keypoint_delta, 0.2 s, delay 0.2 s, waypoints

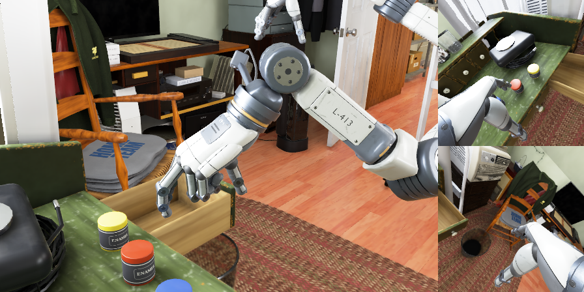R 154 146 1095, 0 100 0, -87 0 49, 96, tips 15 -12 123, 21 106 124, 4 106 125, -13 107 122, -28 104 102. L -20 306 554, 0 98 19, 94 -6 34, 96, tips 15 12 123, 24 -105 124, 6 -106 125, -10 -40 66, -22 -39 60. Camera 1217, 0 38 93, 100 -1 0

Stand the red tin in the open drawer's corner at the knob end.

R500500500 L472494522491511479496497466t500500500i499500500m500500500r500500500l501500500
